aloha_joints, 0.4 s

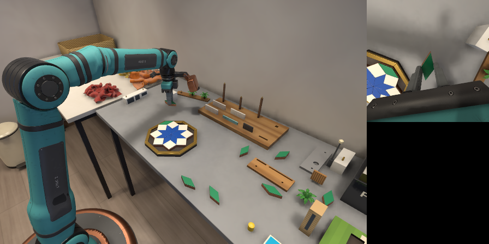R joints -36 11 94 1 74 67, 629 420 80, 0 1 -100, 51 86 1, 28. Base. Camera 387 -508 637, 25 77 -59, 94 -35 -5
[-0.633, 0.200, 1.648, 0.009, 1.286, 1.171, 0.26, 0.000, 0.000, 0.000]

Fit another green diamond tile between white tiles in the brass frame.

[-0.501, 0.116, 1.761, 0.004, 1.261, 0.958, 0.22, 0.000, 0.000, 0.000]
